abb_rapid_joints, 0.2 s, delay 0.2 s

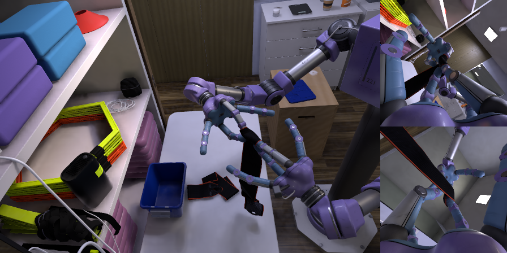R joints 52 15 68 139 -123 -21, 701 -132 527, 0 99 -13, -7 13 99, 14, tips 0 -16 179, 146 0 158, 0 17 179, -145 0 158. L joints 46 -5 71 125 -101 161, 699 -55 536, 0 -99 17, 24 17 96, 0, tips 0 5 181, 115 0 177, 4 -13 182, -115 0 177. Camera 1078 303 1140, -30 -66 -69, -83 54 -15
T_ROB_R: MoveAbsJ [52.4,14.6,68.4,139.5,-122.8,-20.7], vmax, fine, tool0;
T_ROB_R: g_MoveTo 13.7;
T_ROB_R: Set_thumb [0.0,-16.3,178.6];
T_ROB_R: Set_index [145.7,0.0,157.6];
T_ROB_R: Set_middle [0.3,17.0,179.0];
T_ROB_R: Set_ring [-145.5,0.0,157.8];
T_ROB_L: MoveAbsJ [45.6,-5.4,71.1,124.9,-100.8,161.0], vmax, fine, tool0;
T_ROB_L: g_MoveTo 0.0;
T_ROB_L: Set_thumb [0.0,4.6,181.4];
T_ROB_L: Set_index [115.4,0.0,176.8];
T_ROB_L: Set_middle [3.9,-13.0,182.2];
T_ROB_L: Set_ring [-115.4,0.0,176.9];

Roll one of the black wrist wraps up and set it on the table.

T_ROB_R: MoveAbsJ [52.5,14.6,68.5,139.7,-123.4,-13.9], vmax, fine, tool0;
T_ROB_R: g_MoveTo 13.9;
T_ROB_R: Set_thumb [0.0,-15.8,178.4];
T_ROB_R: Set_index [146.0,0.0,157.3];
T_ROB_R: Set_middle [0.1,17.2,179.2];
T_ROB_R: Set_ring [-146.2,0.0,158.0];
T_ROB_L: Set_thumb [0.0,-6.1,175.8];
T_ROB_L: Set_index [115.5,0.0,176.8];
T_ROB_L: Set_middle [-0.1,6.4,171.4];
T_ROB_L: Set_ring [-116.3,0.0,176.8];
